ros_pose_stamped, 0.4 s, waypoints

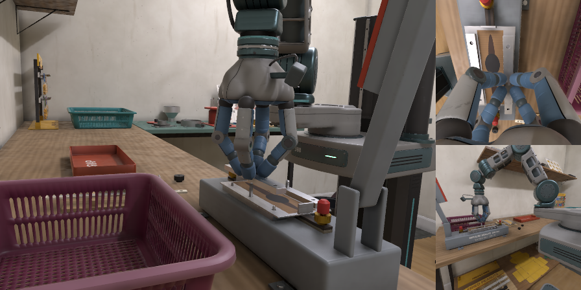R 533 242 117, 0 0 -100, 59 -80 0, 15, tips 0 -17 156, 16 0 157, 0 17 156, -17 0 157. Camera 871 664 230, -54 -83 -15, -84 54 3
pose: {position: {x: 0.5332, y: 0.2418, z: 0.1172}, orientation: {x: -0.950, y: -0.313, z: 0.000, w: 0.001}}
gripper: {position: 0.0145}
thumb: {thumb_x: 0.0000, thumb_y: -0.0170, thumb_z: 0.1561}
index: {index_x: 0.0164, index_y: 0.0000, index_z: 0.1567}
middle: {middle_x: 0.0000, middle_y: 0.0165, middle_z: 0.1562}
ring: {ring_x: -0.0169, ring_y: 0.0000, ring_z: 0.1567}

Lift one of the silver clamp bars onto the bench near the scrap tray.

pose: {position: {x: 0.5117, y: 0.0982, z: 0.1321}, orientation: {x: -0.950, y: -0.313, z: 0.000, w: 0.002}}
gripper: {position: 0.0000}
thumb: {thumb_x: 0.0000, thumb_y: -0.0050, thumb_z: 0.1502}
index: {index_x: -0.0036, index_y: 0.0000, index_z: 0.1447}
middle: {middle_x: 0.0000, middle_y: -0.0025, middle_z: 0.1452}
ring: {ring_x: 0.0041, ring_y: 0.0000, ring_z: 0.1447}
